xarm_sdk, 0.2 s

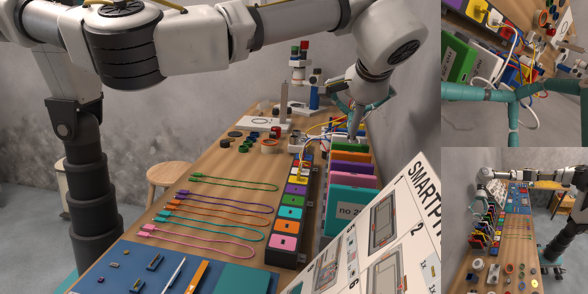R 714 4 198, -4 76 -65, 12 65 75, 0, tips 0 -4 164, 6 2 168, -8 2 167. Base. Camera 611 -766 409, -23 90 -36, 97 25 -1
arm.set_servo_cartesian([713.9, 3.6, 198.2, 131.0, -6.7, 176.9])
arm.set_gripper_position(0)
arm.move_thumb(0.0, -4.5, 164.0)
arm.move_index(5.9, 1.5, 167.8)
arm.move_middle(-7.8, 2.4, 167.2)
base.move(0.0, 0.0, 0.0)

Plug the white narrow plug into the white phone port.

arm.set_servo_cartesian([713.9, 3.6, 198.1, 131.0, -6.7, 176.9])
arm.move_thumb(0.0, 0.8, 161.3)
arm.move_index(-7.3, -4.2, 159.8)
arm.move_middle(3.7, -2.0, 160.3)
base.move(-0.1, 0.1, 0.0)
